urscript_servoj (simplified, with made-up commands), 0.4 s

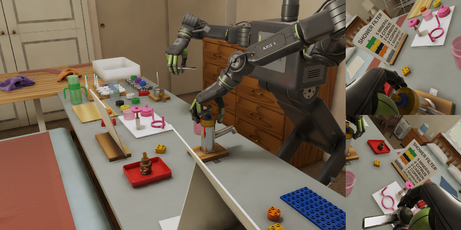R joints 92 76 -73 133 -99 72 -144, 395 -235 222, 1 0 -100, 92 40 1, 30, tips 14 23 124, 24 68 125, 6 68 125, -10 43 56, -22 42 50. L joints 125 41 -135 117 79 -30 42, 461 117 136, -1 1 -100, -77 64 1, 57, tips 15 -11 124, 23 -83 125, 6 -82 126, -10 -40 66, -22 -39 60. Torso joints 378. Base. Camera 975 949 546, -39 -84 -37, -90 43 -4
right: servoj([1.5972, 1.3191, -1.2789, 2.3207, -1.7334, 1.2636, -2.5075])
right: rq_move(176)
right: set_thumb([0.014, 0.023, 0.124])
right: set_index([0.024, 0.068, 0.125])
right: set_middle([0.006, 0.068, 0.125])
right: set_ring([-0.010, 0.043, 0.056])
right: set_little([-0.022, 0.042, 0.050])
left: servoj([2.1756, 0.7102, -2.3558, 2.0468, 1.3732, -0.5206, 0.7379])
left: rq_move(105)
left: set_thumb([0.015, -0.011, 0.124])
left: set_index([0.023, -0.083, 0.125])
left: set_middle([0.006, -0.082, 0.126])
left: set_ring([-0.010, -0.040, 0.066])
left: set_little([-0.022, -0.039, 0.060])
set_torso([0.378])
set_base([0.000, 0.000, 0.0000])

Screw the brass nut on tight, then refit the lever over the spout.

right: servoj([1.5970, 1.3200, -1.2787, 2.3203, -1.7329, 1.2627, -2.5087])
right: rq_move(215)
right: set_thumb([0.016, 0.050, 0.115])
right: set_index([0.022, 0.055, 0.121])
right: set_middle([0.006, 0.054, 0.120])
right: set_little([-0.021, 0.041, 0.051])
left: servoj([1.9666, 0.6818, -2.0516, 2.1333, 1.0347, -1.1208, 1.5438])
left: rq_move(106)
left: set_index([0.024, -0.083, 0.125])
left: set_little([-0.021, -0.039, 0.060])
set_base([0.000, 0.000, -0.0002])
